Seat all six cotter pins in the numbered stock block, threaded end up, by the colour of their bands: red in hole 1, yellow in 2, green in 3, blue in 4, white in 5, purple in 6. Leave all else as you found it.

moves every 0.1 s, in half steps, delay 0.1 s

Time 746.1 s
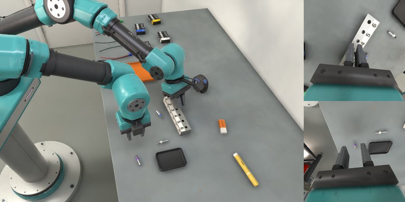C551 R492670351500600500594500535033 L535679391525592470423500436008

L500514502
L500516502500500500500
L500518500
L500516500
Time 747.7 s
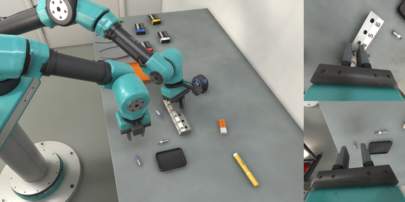C551 R492670351500600500594500535033 L535683391525592470423500436016

R509502522500498500500 L493428522488516494500
R521504546500494500500 L489422542481524490500
R532508566500490500500 L486426555474532486500
R538510584500488500500 L485436561471538480500
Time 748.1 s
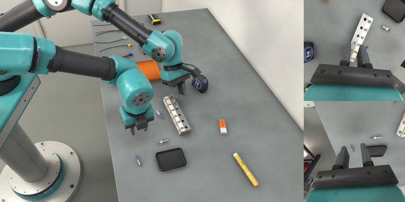C551 R496671358500600500593500538033 L533668397525587457415498447020

R542514591500486500500 L484440565468538477500
R545520594500486500500 L482444566467538475500
R545524596500486498500 L481446568467536473500
R541532589500486498500 L483448568467534471500
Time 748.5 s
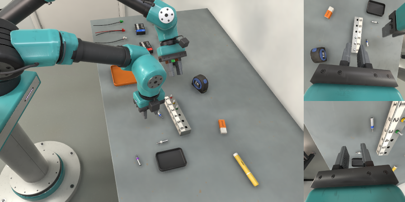C551 R505675378500600500588500547033 L529655411524569431404505473020

R537542578500488500500 L484452565468532470500
R525546556500492500500 L486462557474526475500
R513542530 L489472542479518480500
R506530507 L493484522487510489500
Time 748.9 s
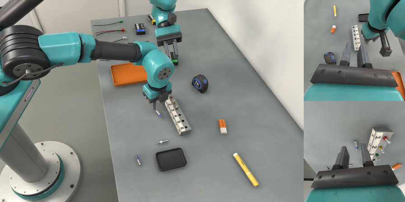C551 R512682392500600500584500554033 L527646423520549415403520489020

L496494511493504496500
R500502500
hold
hold
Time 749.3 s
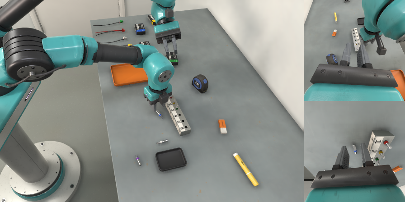C551 R513686393500600500584500554033 L526644426519543411403524491020

R498508500500498500487
R496518501
R496528501
R496534501500498500500
R498532500
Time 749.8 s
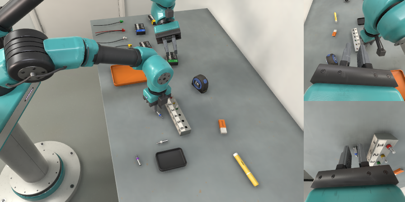C551 R512690393500600500584500555020 L526644426519543411403524491020

R500522500500500500480
R500510500
hold
hold
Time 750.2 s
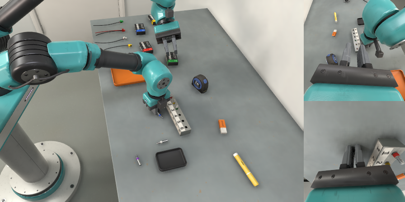C551 R512695393500600500583500555008 L526644426519543411403524491020

R500498500 L500500498
R500482500 L496500493500502500500
R500462500500494500500 L492498485500504500500
R501448496507472496500 L488496476500506500500
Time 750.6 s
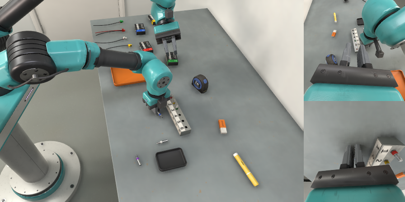C551 R512692393500600500583500556008 L525644425518543411403524492020

R502444489517448492500 L484494467502506500500
R503450485522432487500 L477494456502508500500
R503460485523426482500 L476494450500510500500
R503470485522424479500 L476496448500510500500
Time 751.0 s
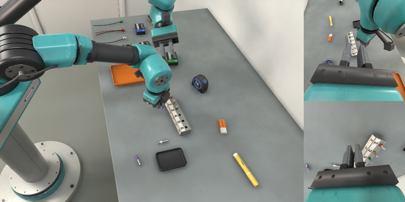C551 R512681391505599514553485583008 L521643417513543411403525498020

R503472485519426475500 L475498444500510500500
R503476487518428471500 L477500444500510500500
R503476485517428467500 L476502442500510502500
R503478485516430463500 L479504443500510500500
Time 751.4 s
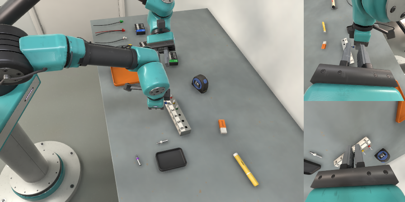C551 R513676388511593534497466594008 L516642405506543410403524505020

R503478485516434461500 L484508448500508500500
R503480485513436460500 L487512454500506500500
R503478485512438456500 L491514461498504500500
R501480485512440454500 L497516470498502500500
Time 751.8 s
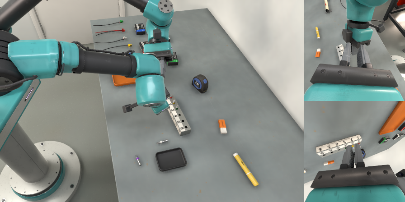C551 R513671385516585549449464578008 L512644395501543410404524510020

R501482485511442450500 L499516480500502500500
R503482485510444446500 L501514485
R503482485510446444500 L502510491
R501482485509448442500
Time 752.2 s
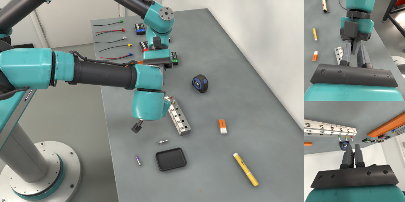C551 R514667382521572567409491539008 L512648389500543410404524512020

R501484485506456447500
R502488489505470462500
R501492494503482477500
hold
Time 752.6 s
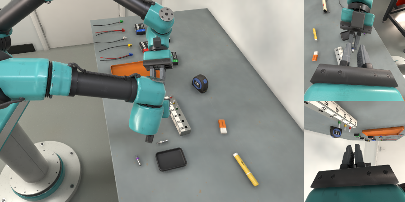C551 R514663379524560576403522513008 L512648389500543410404524512020

R500500500
hold
hold
L499504496
L500510490498498500500
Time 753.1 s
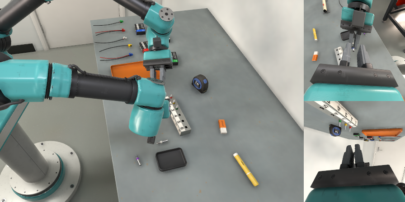C551 R514663379524560577404524511008 L512648389500543410404524512020

L502518483498498499500
L503524477
L503526477
L502520483
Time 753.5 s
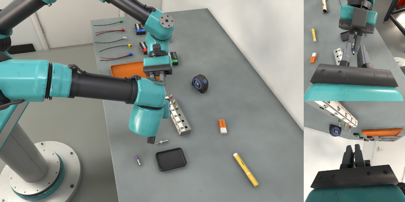C551 R514663379524560577404524511008 L512652385501542409404525511020

L502510491
L501504496
hold
L500500500498500500480
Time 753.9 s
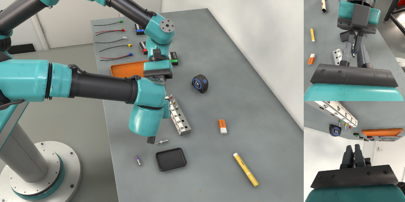C551 R514663379524560577404524511008 L513654383501542409404525510020

hold
hold
hold
hold
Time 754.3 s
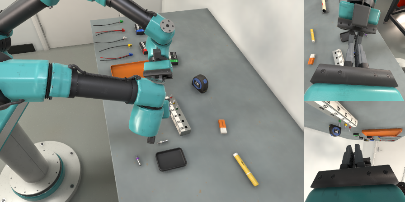C551 R514663379524560577404524511008 L513654383501541409404525510008

hold
R500500500500500500512
hold
hold
hold
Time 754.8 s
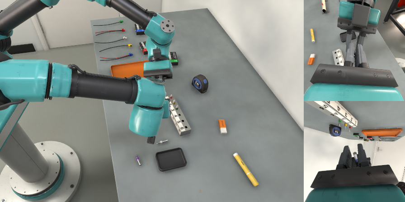C551 R514663379524560577404524511020 L513654383501541409404525510008

R499500496500500500512 L500498502
R497494478500498498500 L498488511
R497492462493494489500 L501480520505496503500
R502498454476482469500 L513484520515488511500
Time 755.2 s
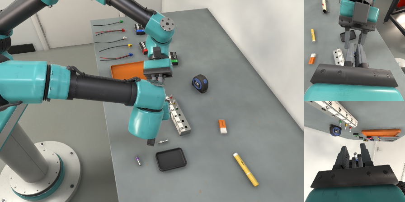C551 R513662376524560577404526509032 L513653385501541409404525510008

R506506455460470450500 L526494516527482518500
R512514462450460442500 L536506506534474523500
R514518470443454441500 L543518498536468522500
R515520476442450444500 L546526493536466522500
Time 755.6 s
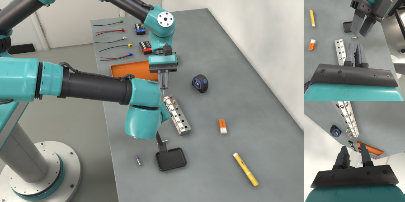C551 R515665367530572563422556474032 L519652387507560420400509498008

R514520480441448450500 L545530490536464520500
R516526480438446453500 L544538488535460519500
R516526482437444457500 L544540488535460517500
R515530484434442464500 L544546488532460513500
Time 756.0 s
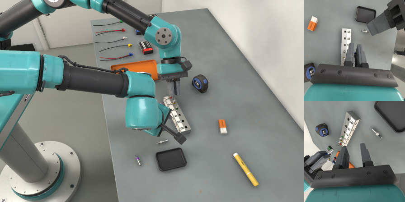C551 R518669362538583542465555424032 L528660386515580442404498472008

R515534486433442468500 L540554487531462509500
R515538486436442474500 L532562488524470507500
R514542489444448480500 L521564491515480505500
R509546496462466488500 L511554495509490502500
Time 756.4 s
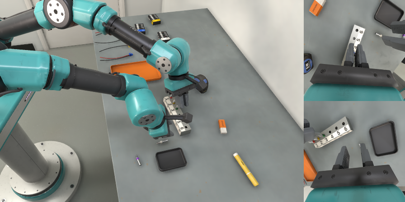C551 R521676359542588521509519402032 L536670384520590462413499451008

R504542499480482494500 L504538499
R502524500 L500520500
R500508500
hold
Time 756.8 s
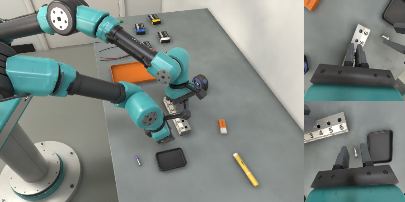C551 R522684358544589512526500404032 L537678383521592467415500447008

hold
R500508500500504500488 L500504500
R502518501500506500500 L502506500498500500500
R502530501500508500500 L502510500
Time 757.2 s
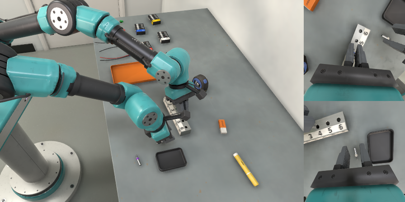C551 R522685358544589511525500403024 L537679383521592466415500447008

R502534500500508500500 L500512500
R500530500 L500516498
R500522500500502500500 L500516498
R500512500 L500518500
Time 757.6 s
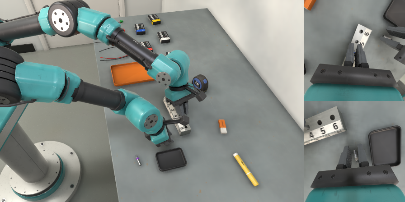C551 R522692358544589509520500402020 L537682383521592466415499447008

L500516500
L500512500
L500508500
hold
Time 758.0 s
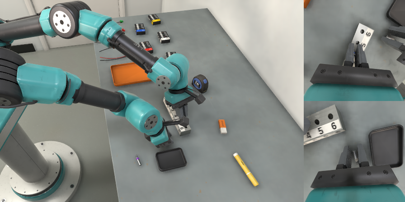C551 R522693358545589509520500402020 L537685383521592466415499447008

hold
hold
R500500500500500500480 L500500500500500500510
L500500500500500500508
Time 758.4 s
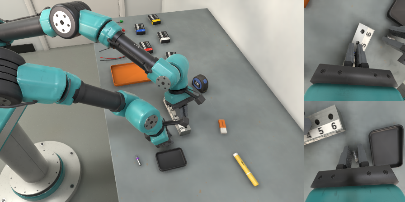C551 R522693358545589509520500402020 L537685383521592466415499447008

hold
hold
hold
hold
R500488500 L500488500
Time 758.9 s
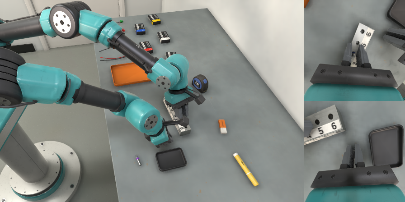C551 R522693358545589509520500402008 L537685383521592466415499447016

R500468500 L500470500
R497448507511514504500 L493446504496506499504
R491436516529540512500 L481426508489516496500
R488434527543560517500 L471416515480526492500
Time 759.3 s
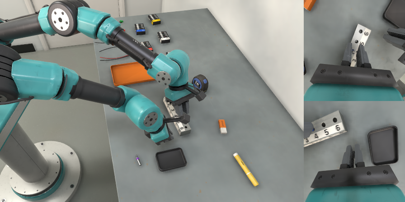C551 R522686358544589510516503401008 L537679383520591464414499449016

R485444534548570522500 L459422520471536490500
R483454535551576527500 L454430523466542487500
R483458535552578529500 L450434522463544484500
R483464535550578531500 L449438520461544480500
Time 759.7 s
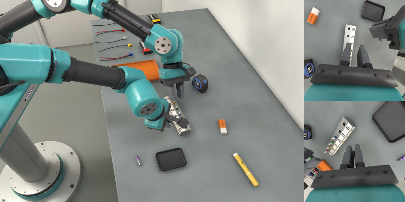C551 R519673365539590520462535415008 L528662387516580442404498472020

R483466535549580536500 L450442522458542477500
R483468535548576538500 L448452516457538475500
R485470534544574539500 L451462511457536475500
R488476527537564535500 L463480500464528480500
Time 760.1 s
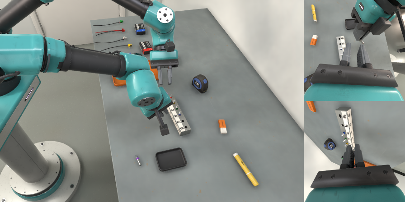C551 R516666373531589532414541469008 L517649391506557418401512500020

R490484521527546527500 L480504486478516487500
R494490512516526517500 L492514481490508494500
R497496505506510507500 L498510490495504497500
hold
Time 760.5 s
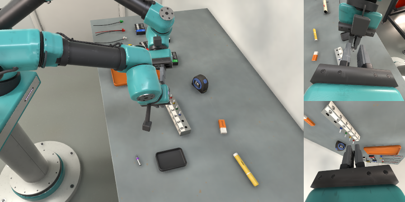C551 R514662378527588540404525510008 L512648389500541409403524511020

R500500500500500500500
hold
L500504498
L501510496
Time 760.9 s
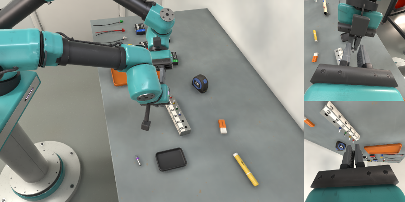C551 R514662378527588540404524511008 L512648389499540408404524511020

L504520489500498502500
L504526483
L503526479
L504518483
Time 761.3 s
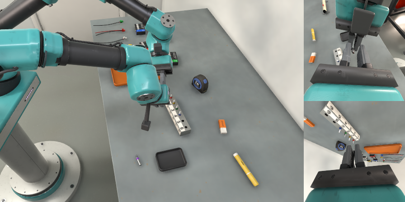C551 R514662378527588540404524511008 L513652386500540408403524510020

L502512489
hold
hold
L500500500502500500480
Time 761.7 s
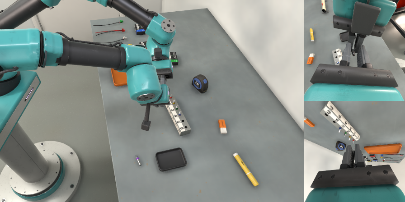C551 R514662378527588540404524511008 L513655384500540408403524510020

hold
hold
hold
hold
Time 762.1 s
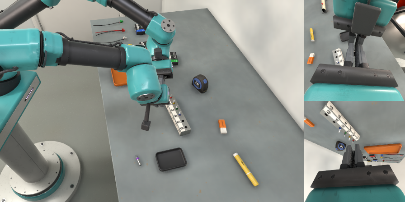C551 R513662378527588540404524511008 L513655384500541409403524511008

hold
hold
hold
R502500500500500500512
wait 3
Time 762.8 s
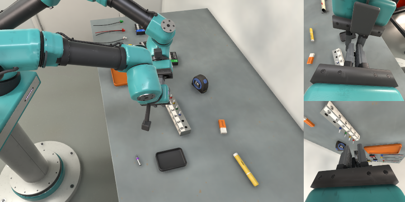C551 R514662378526588540404524511020 L513655384500541409403524511008

R496494493500500500512 L502492508
R493484479498500500500 L502478518502498501500
R486482456489496498500 L510478518512490507500
R476492434477490497500 L528492506527478520500
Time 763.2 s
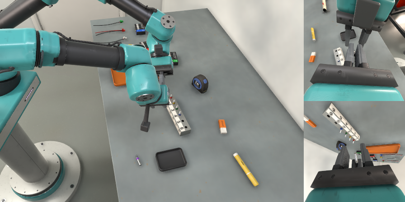C551 R513660375526588539404524510032 L513652387501543410403522509008

R473506420465486498500 L543508492537468526500
R471520419455482500500 L554522483539460528500
R471532419451480503500 L556532477539456526500
R471538420452480505500 L555536473538454524500
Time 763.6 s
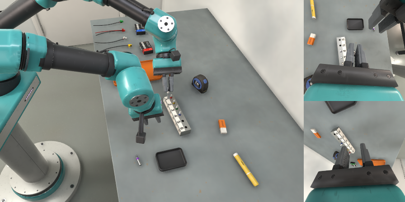C551 R507661360524595520404526494032 L522654386509563423400505492008

R472544422452478507500 L553542471538452520500
R473550428453478509500 L553548471537452516500
R476558432455480510500 L549558472534454513500
R478564439460482511500 L542570476527460508500
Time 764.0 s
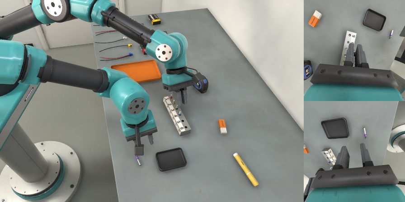C551 R500672341517597485406512469032 L535664379520586453411496455008

R484562457469486509500 L529570483517472504500
R493554477483492506500 L514560491509486502500
R498536492 L503540497
R500514498
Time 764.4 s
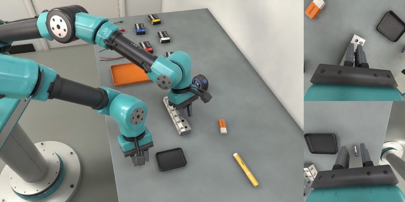C551 R497683333513594469409500459032 L539676376524591466420499441008

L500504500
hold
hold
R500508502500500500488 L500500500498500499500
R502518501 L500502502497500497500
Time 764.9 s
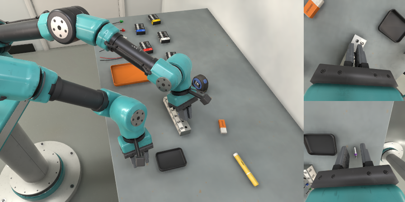C551 R497685333514594469409500459032 L539679377524591466420499441008

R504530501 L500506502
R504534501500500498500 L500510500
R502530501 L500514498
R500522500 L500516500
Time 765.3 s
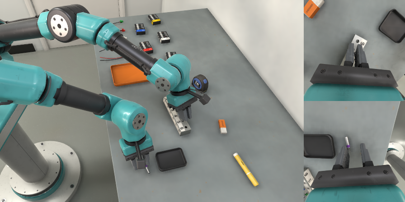C551 R498690333514594469409500459032 L540680377525590465420500441008

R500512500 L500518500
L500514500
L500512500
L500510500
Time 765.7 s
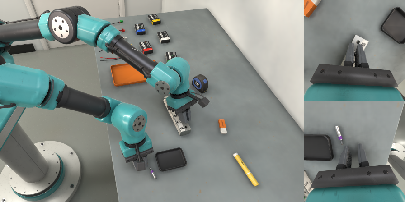C551 R497693333514594469409500459020 L539683377525590465420500441008

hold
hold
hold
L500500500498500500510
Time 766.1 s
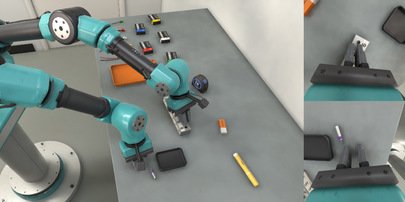C551 R497693333514594469409500459020 L539685377525590465420500441008

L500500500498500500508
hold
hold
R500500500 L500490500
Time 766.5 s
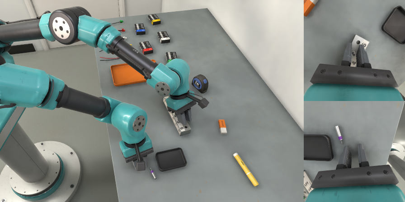C551 R497693333514594469409500459020 L539685377525590464420499441016

R500492500 L500472500
R502482500500500500513 L495448503498506499504
R504472499 L481432508489518496500
R510468491 L468426514480530492500
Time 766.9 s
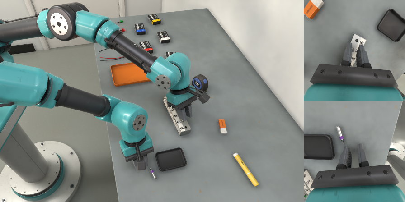C551 R498690333514594469409500459024 L539677377525589462418499444016

R522468479498498499500 L457432520473542488500
R532476468 L452442523468546485500
R535486465498498500500 L451450526465546483500
R534494468498498500500 L448454524462546480500
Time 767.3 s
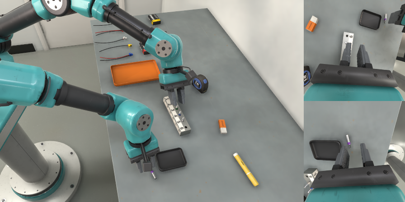C551 R502685329515594468409500458033 L531664381519578441406498467019

R531500472500498498500 L447454527462546476500
R523500476500498498500 L447456527461542474500
R517500484 L451460526462538476500
R510502491 L458468522466530479500
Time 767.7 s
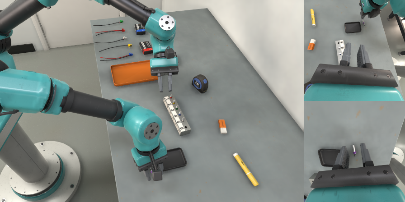C551 R509684322516593468410500457033 L518653387506553415401513501020

R503502495 L469478517474522484500
L480486511483514490500
L491496504493506496500
hold
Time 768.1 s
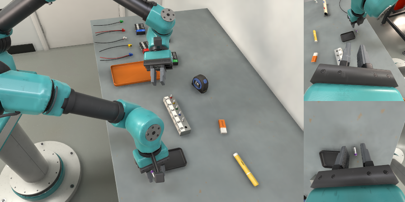C551 R510684321516593468410500457033 L512648390499538407404524511020

hold
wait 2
R502508501498498500487
R504518501
R506530501
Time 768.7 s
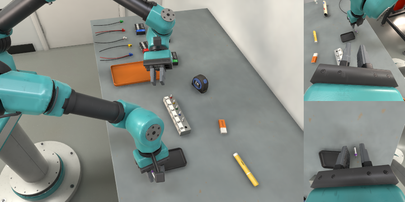C551 R510686322516593467410500456024 L512648390499537407404524511020

R504534499
R502532500
R500522500
R500510500
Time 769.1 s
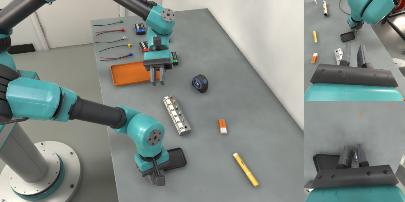C551 R511692321516593467410500456020 L512648390499537407404524511020

hold
hold
R500500502500500500481
hold
